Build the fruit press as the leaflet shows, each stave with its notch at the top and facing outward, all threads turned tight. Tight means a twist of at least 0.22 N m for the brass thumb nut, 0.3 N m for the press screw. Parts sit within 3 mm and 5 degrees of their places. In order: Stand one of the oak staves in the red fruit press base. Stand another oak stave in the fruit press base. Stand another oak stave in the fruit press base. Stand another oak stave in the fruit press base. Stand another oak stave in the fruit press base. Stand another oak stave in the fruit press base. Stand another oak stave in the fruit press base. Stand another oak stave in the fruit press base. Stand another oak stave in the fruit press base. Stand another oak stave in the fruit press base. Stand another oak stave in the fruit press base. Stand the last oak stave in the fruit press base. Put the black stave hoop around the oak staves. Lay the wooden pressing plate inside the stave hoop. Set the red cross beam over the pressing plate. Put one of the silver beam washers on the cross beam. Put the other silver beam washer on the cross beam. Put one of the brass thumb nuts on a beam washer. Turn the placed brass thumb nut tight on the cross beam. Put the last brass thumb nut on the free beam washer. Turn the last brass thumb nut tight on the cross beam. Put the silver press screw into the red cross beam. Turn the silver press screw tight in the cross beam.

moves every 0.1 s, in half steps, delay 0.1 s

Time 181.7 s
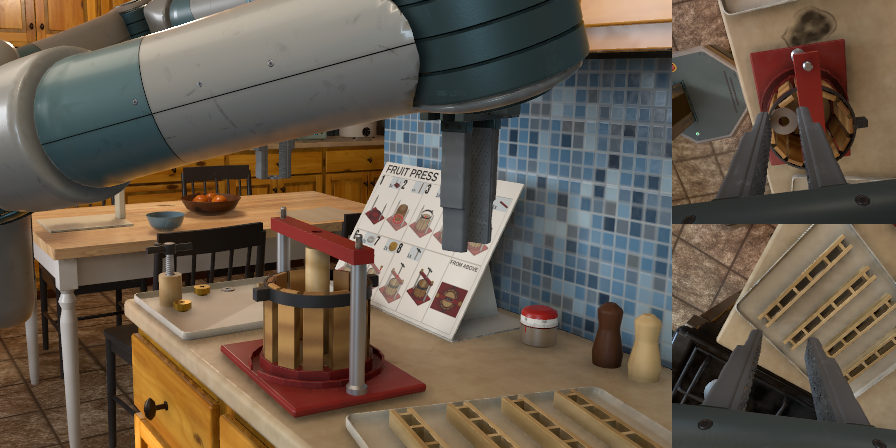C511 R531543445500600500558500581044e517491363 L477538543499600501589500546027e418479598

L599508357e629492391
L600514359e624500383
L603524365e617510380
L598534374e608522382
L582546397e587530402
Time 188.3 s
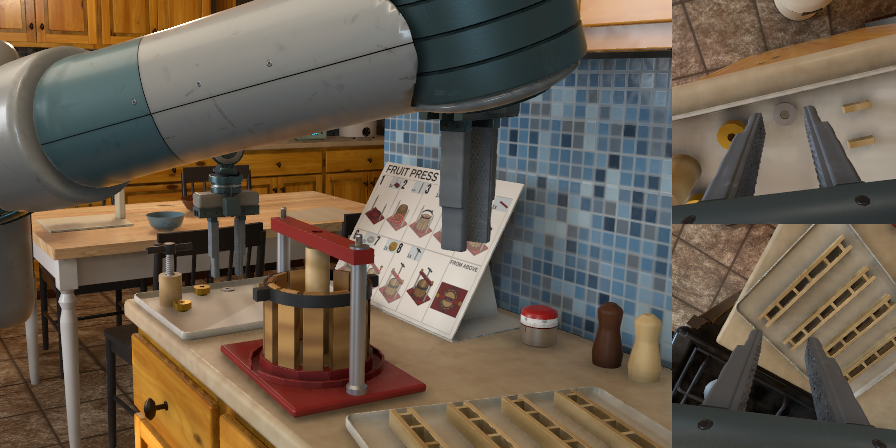C511 R531542446500600500558500581044e517491363 L441603651500600500589500545040e363518621

hold
hold
L501498494
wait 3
L500496498
hold
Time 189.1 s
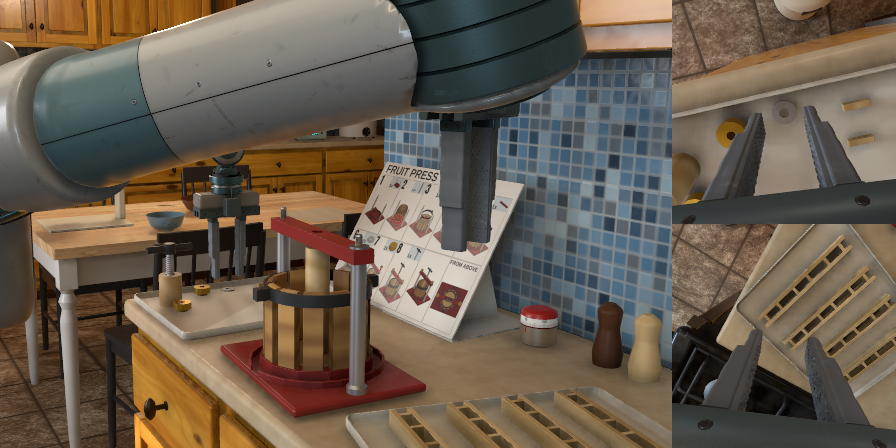C511 R531543446500600500558500581044e517491363 L442603650500600500589500545040e363518621

hold
L499522496
L501542494
L499548494
L499538496
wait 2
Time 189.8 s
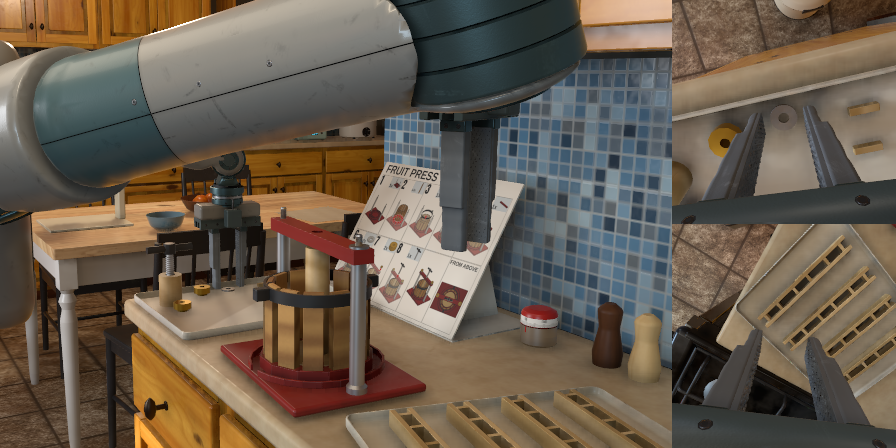C511 R531543446500600500558500581044e517491363 L442610650500600500589500545040e364521621

hold
hold
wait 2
L498498498500500500483
hold
hold
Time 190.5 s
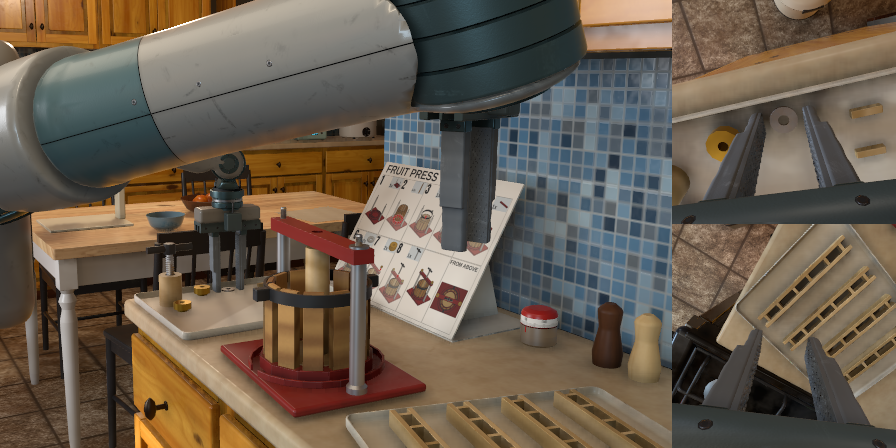C511 R531543445500600500558500581044e517491363 L442610650500600500589500545025e364521621

hold
L500492498500500500496
L501462496
L504422487
L512384463
L519364434e494448499
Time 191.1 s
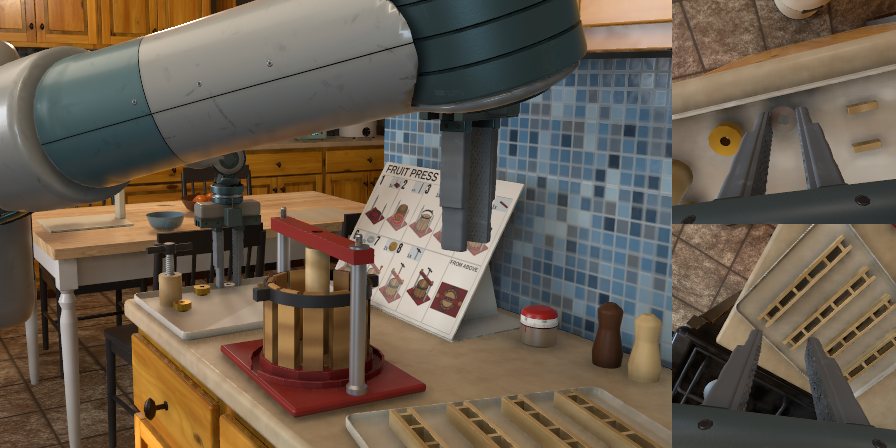C511 R531543446500600500558500581044e517491363 L443602648500600500589500545025e362518621

L530360405e504448499
L537366386e520448499
L543374375e530448497
L546378368
L548378368
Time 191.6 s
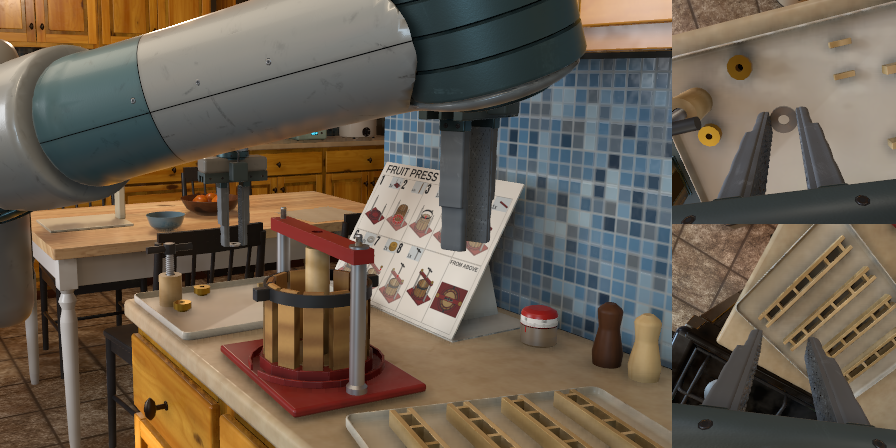C511 R531543445500600500558500581044e517491363 L450576628500600501589499545025e364508621

L548378366
L550380366
L552382363e580436482
L555388361e589432477
L556396356e595432472
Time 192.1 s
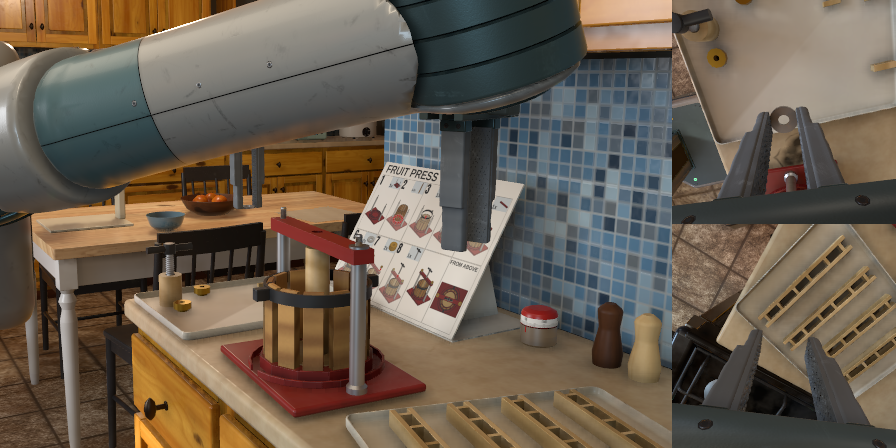C511 R531543446500600500558500581044e517491363 L459556605500600501589500545025e377496619

L559414350e604440466
L562434343e609448461
L564468341e618462455
L564498343e619474451
L556530363
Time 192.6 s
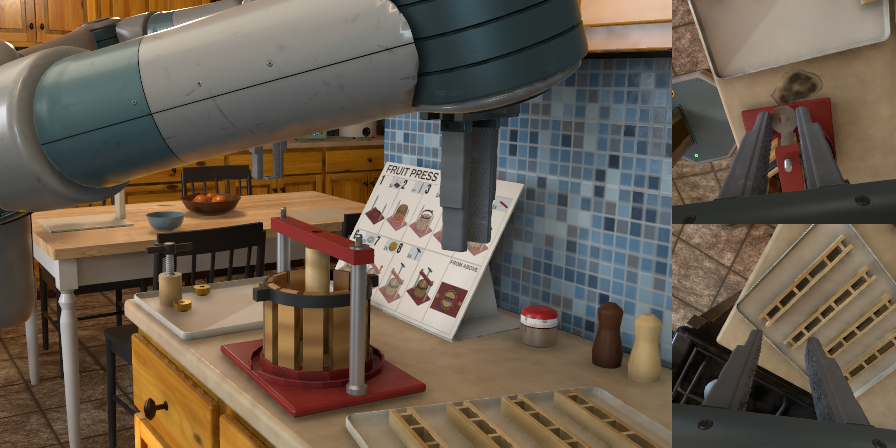C511 R531543445500600500558500581044e517491363 L473542573500600501589500545025e398486611

L543548393
L525542435
L511524468
hold
L497502496
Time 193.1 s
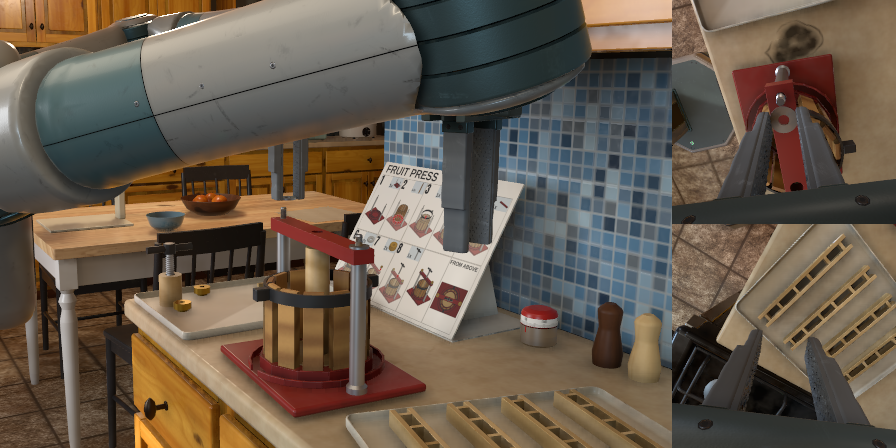C511 R531543445500600500558500581044e517491363 L479549559500600500589500545025e409487607

hold
hold
hold
hold
L494498501
L494498503
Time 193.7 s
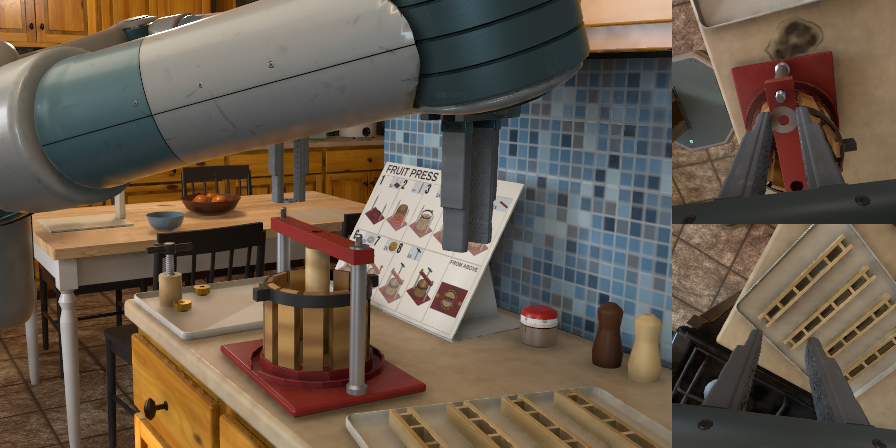C511 R531543445500600500558500581044e517491363 L479549558500600500589500545025e409488607

L494498503
hold
hold
hold
L490504514
L484510525
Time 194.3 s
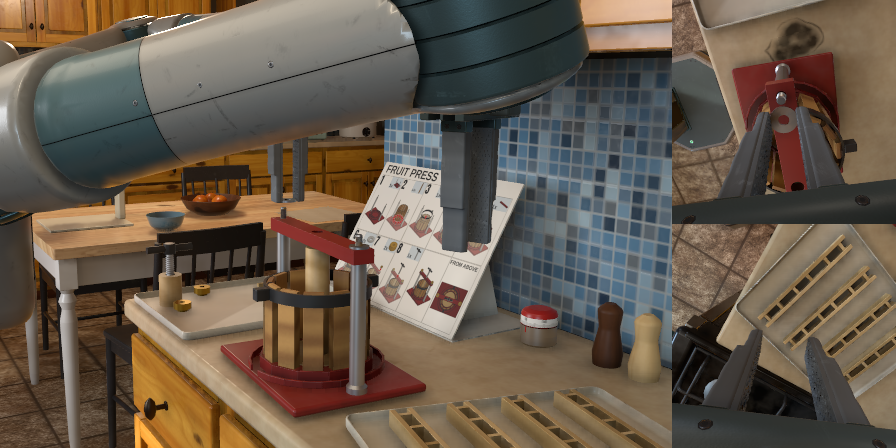C511 R531543445500600500558500581044e517491363 L478549559500600500589500545025e408488607

L482514527
L487514518
L493516509
L496518503
L498522498
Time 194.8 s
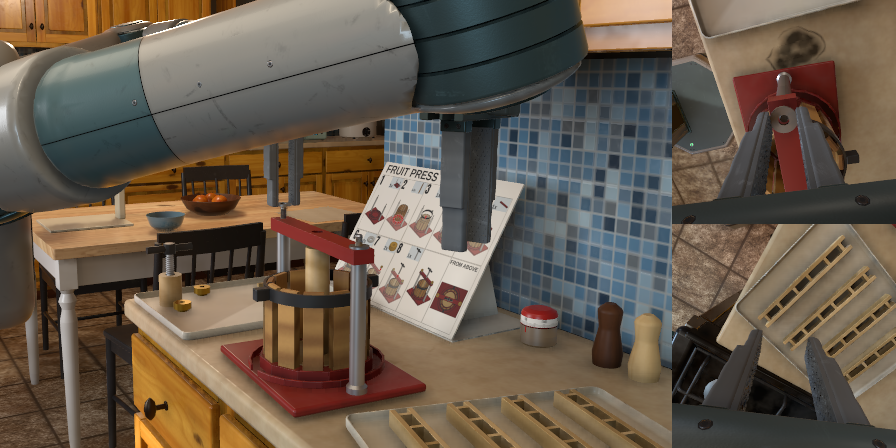C511 R531543445500600500558500581044e517491363 L477552563500600500589500545025e406490609

L496526499
L496524501
L496518501
L498510500
hold
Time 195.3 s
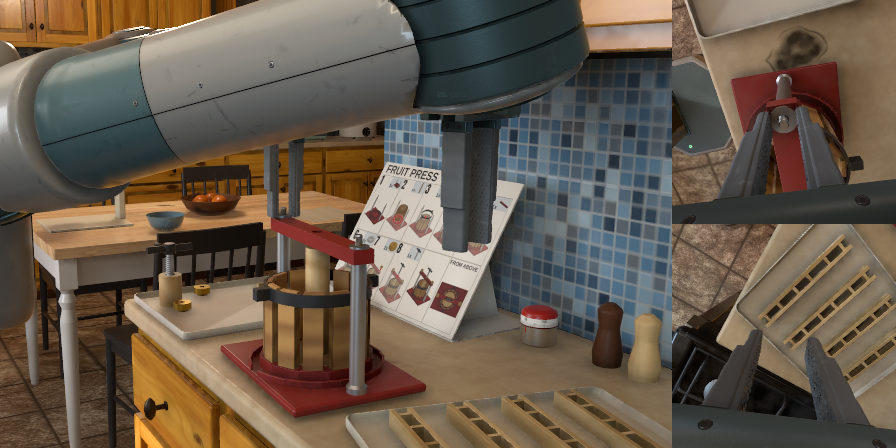C511 R531543445500600500558500581044e517491363 L477556562500600500589500545025e406493610

hold
hold
L498502500500500500515
L498502500500500500511
hold
hold
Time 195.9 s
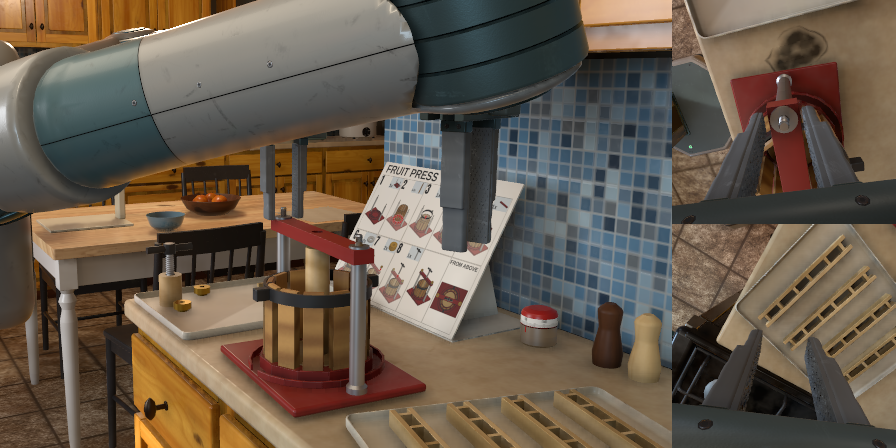C511 R531543445500600500558500581044e517491363 L477557563500600500589500545036e406493610

L496494501500500500508
L494468501e497480496
L487442506
L468430524
L441436547500502498500
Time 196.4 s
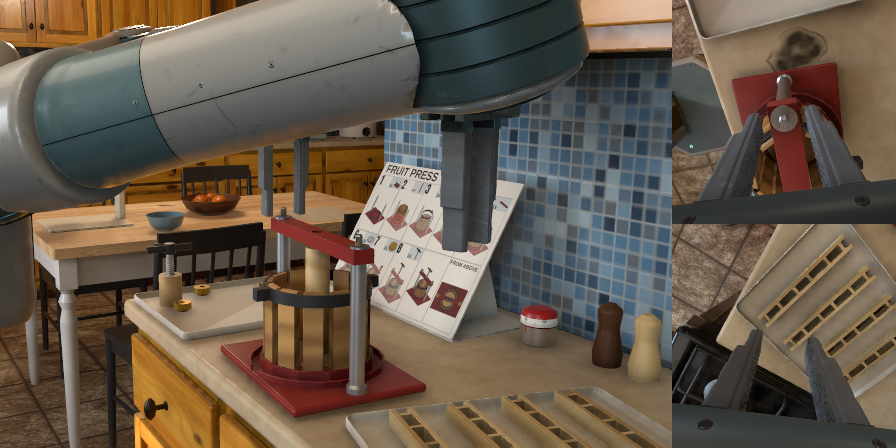C511 R531543445500600500558500581044e517491363 L475551564500600500589500545044e404489610

L409464572500504498500
L388494592500506500500e374518544
L378532604500508500500e359538544
L380558606500510502500
L384574605500510502500
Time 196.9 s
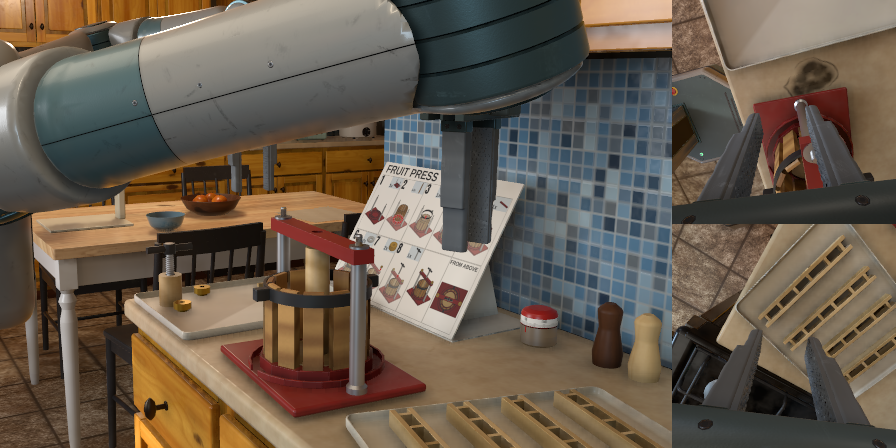C511 R531542445500600500558500581044e517491363 L458549578501600500591499542044e380493618

L386578607500510502500
L389580608500510500500
L390584606500510500500
L399598598502510500500e378552497
L409616587502510502500
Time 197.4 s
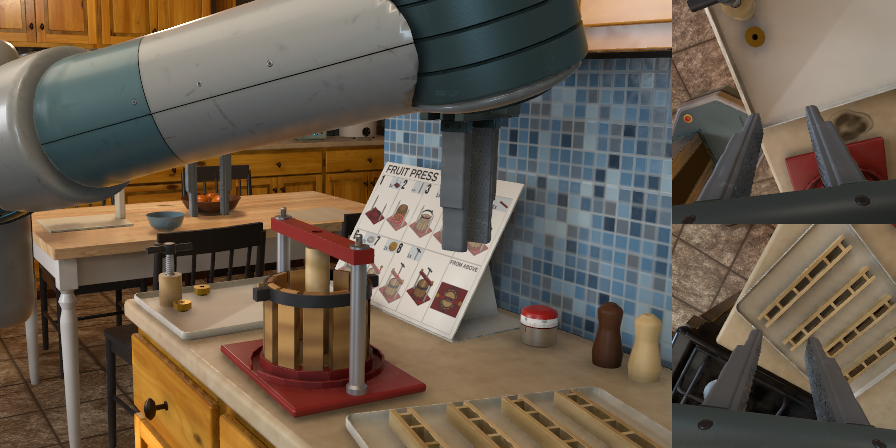C511 R531542445500600500558500581044e517491363 L435567601500600499594500535044e352506620

L431636569502510502500
L448650552502510500500
L467654532502508500500
L479642518502508500500
L487602508
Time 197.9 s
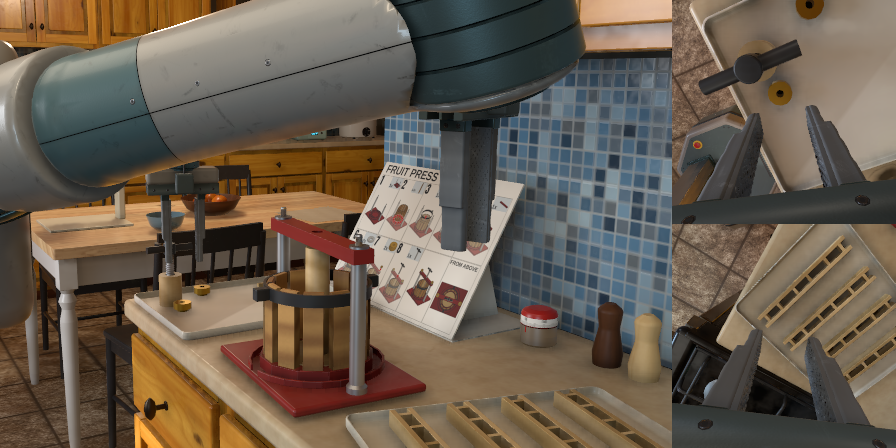C511 R531543446500600500558500581044e517491363 L426592611500600500596500529044e341515619

hold
hold
hold
hold
hold
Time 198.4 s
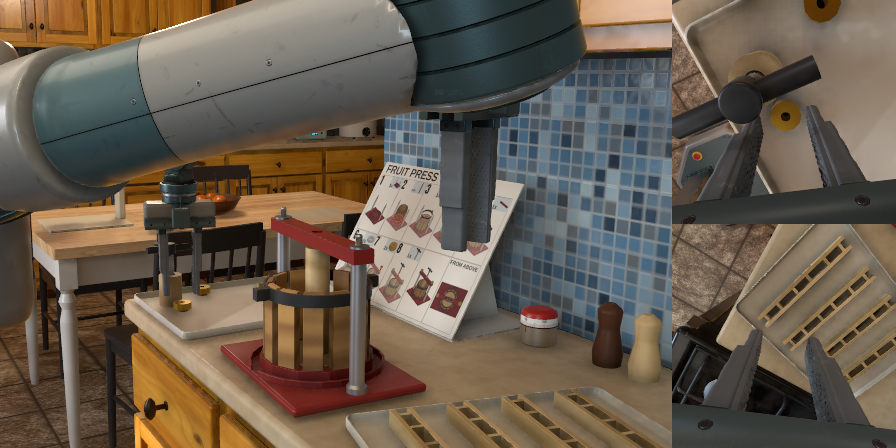C511 R531542446500600500558500581044e517491363 L424602612500600500596500527044e341518619

hold
hold
L500498498
L502498498
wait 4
L499520496
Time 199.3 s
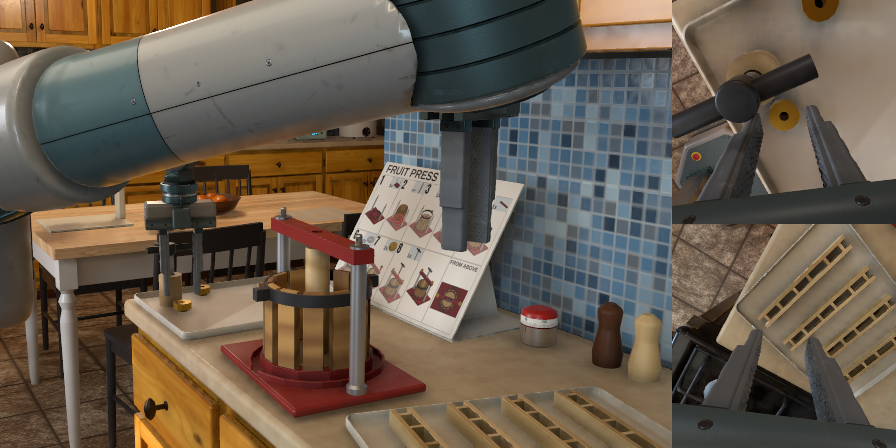C511 R531543446500600500558500581044e517491363 L425602612500600500596500527044e342518619

L499540496
L499546496e517508503
L499536496
L500520498
L498510498500500498460
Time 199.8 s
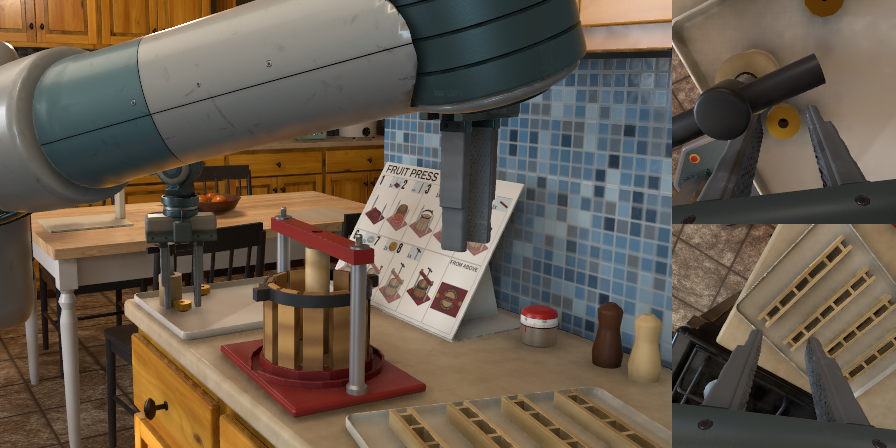C511 R531543446500600500558500581044e517491363 L425609612500600500596500527044e343519620

L498504498500500500460
L498502498500500500461
hold
L498496498
L501470494
L506438485
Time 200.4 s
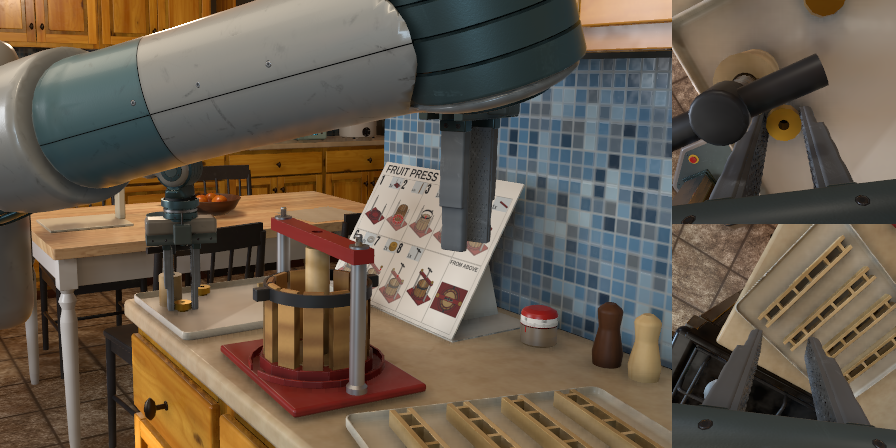C511 R531543446500600500558500581044e517491363 L425610612500600500596500527033e343519620

L523408459
L539392430
L557390407
L569394391e597458510
L573400382498502500500e609456508
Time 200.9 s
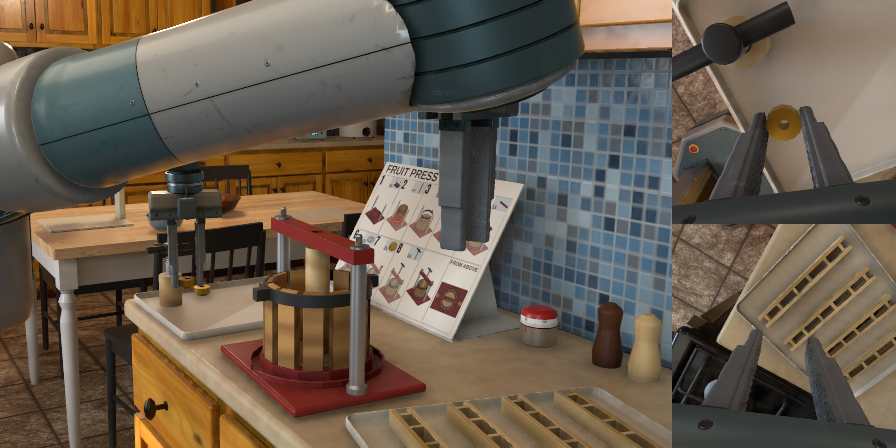C511 R531542446500600500558500581044e517491363 L433590599500600501596500527033e351514621

L574402378e622450501
L574404378498504500500e631448494
L574404378e636444487
L575402380500504500500e638440478
L575400380500504500500e637436470
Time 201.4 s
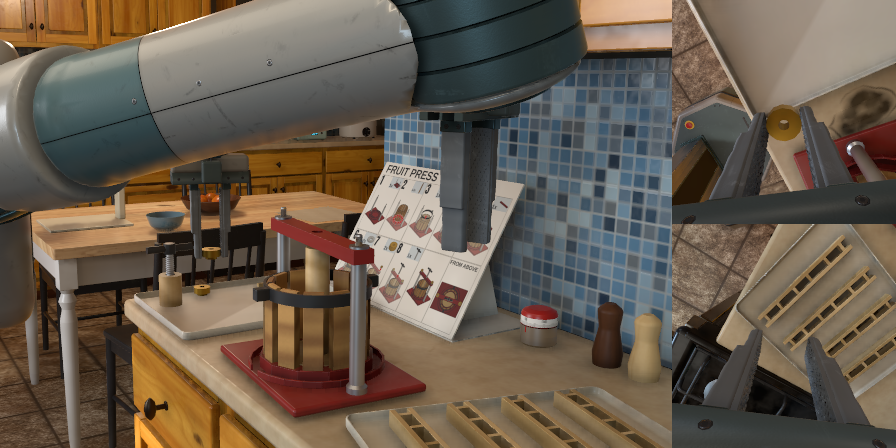C511 R531543445500600500558500581044e517491363 L448572576500600500597500526033e375503620

L575400382e637432460
L577402381500504500500e634430453
L581406381e636432442
L585414378e636436432
L590424375e637442422
